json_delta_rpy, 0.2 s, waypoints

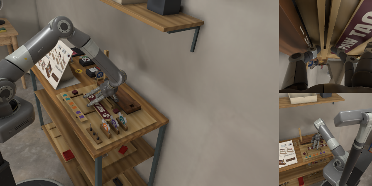R 640 -129 42, 24 52 -82, -91 41 0, 31, tips 0 -27 175, 30 125 157, 0 27 178, -30 124 158. Base. Camera -377 -841 937, 75 33 -57, 47 -88 10

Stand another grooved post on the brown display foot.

{"arm": {"position": {"x": 1.1, "y": 1.5, "z": -3.6}, "rotation": {"roll": 0.0, "pitch": 0.1, "yaw": 0.0}, "grip": 0.22, "thumb": {"thumb_x": 0.0, "thumb_y": -1.7, "thumb_z": 0.5}, "index": {"index_x": 0.0, "index_y": 0.0, "index_z": 0.2}, "middle": {"middle_x": 0.0, "middle_y": -0.2, "middle_z": 0.1}, "ring": {"ring_x": 0.0, "ring_y": 0.9, "ring_z": -0.6}}}
